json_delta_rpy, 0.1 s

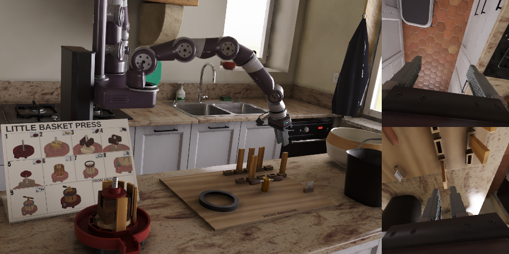R 624 -418 177, 39 0 -92, 1 100 1, 22. L 192 416 353, 0 0 -100, 0 100 0, 94. Base. Camera -545 -1575 623, 50 82 -26, 86 -50 10

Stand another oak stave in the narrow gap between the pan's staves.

{"left": {"position": {"x": -0.3, "y": -0.1, "z": 0.1}}}
